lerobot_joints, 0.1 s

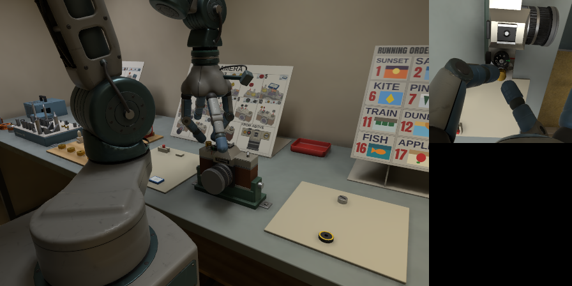R joints -41 53 -21 138 0 63 -153, 392 61 143, 0 0 -100, -77 64 0, 10, tips 0 -15 158, 124 0 138, 0 14 158, -124 0 138. Torso joints 533. Base. Camera -90 -313 350, 75 56 -35, 59 -81 -3
{"j1.pos": -40.7, "j2.pos": 53.2, "j3.pos": -20.9, "j4.pos": 137.9, "j5.pos": 0.4, "j6.pos": 63.0, "j7.pos": -153.0, "grip.pos": 6, "thumb_x.pos": 0.0, "thumb_y.pos": -14.5, "thumb_z.pos": 157.6, "index_x.pos": 123.7, "index_y.pos": 0.0, "index_z.pos": 138.1, "middle_x.pos": 0.0, "middle_y.pos": 14.4, "middle_z.pos": 157.7, "ring_x.pos": -124.1, "ring_y.pos": 0.0, "ring_z.pos": 138.1, "t1.pos": 532.9, "forward.pos": 0.0, "left.pos": 0.0, "turn_left.pos": 0.0}

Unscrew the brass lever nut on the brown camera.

{"j1.pos": -43.6, "j2.pos": 57.6, "j3.pos": -19.3, "j4.pos": 136.4, "j5.pos": 0.4, "j6.pos": 63.0, "j7.pos": -124.0, "grip.pos": 6, "thumb_x.pos": 0.0, "thumb_y.pos": -13.7, "thumb_z.pos": 157.0, "index_x.pos": 123.8, "index_y.pos": 0.0, "index_z.pos": 138.0, "middle_x.pos": 0.0, "middle_y.pos": 14.6, "middle_z.pos": 157.7, "ring_x.pos": -124.2, "ring_y.pos": 0.0, "ring_z.pos": 138.4, "t1.pos": 532.9, "forward.pos": -0.1, "left.pos": 0.0, "turn_left.pos": 0.0}
